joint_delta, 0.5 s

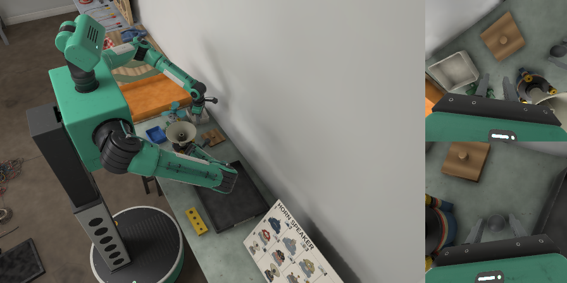R joints 57 18 -114 91 18 -49 -101, 500 13 821, 43 26 -86, 52 -86 0, 57. L joints 69 40 -101 92 72 -67 -164, 570 220 932, 0 0 -100, -66 -75 0, 31. Torso joints 852. Base. Camera 32 -954 2183, 31 59 -75, 88 -47 0

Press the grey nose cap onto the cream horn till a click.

R501500500501502499499460 B500500500
